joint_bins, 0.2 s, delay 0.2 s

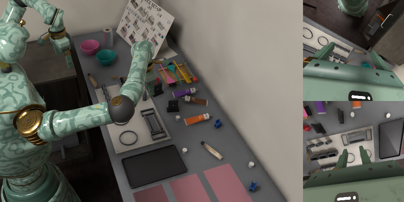R joints 120 39 -98 84 -121 116 -157, 578 -247 211, 12 -7 -99, -29 -96 4, 36. L joints 138 28 -90 117 164 -111 125, 342 76 288, 0 0 -100, 0 100 0, 110. Torso joints 271. Base. Camera -38 -1074 1160, 43 57 -70, 80 -60 0

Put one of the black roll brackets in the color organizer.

113 113 129 96 124 110 135 82 128 128 128 128 128 128 128 255 128 128 128 128
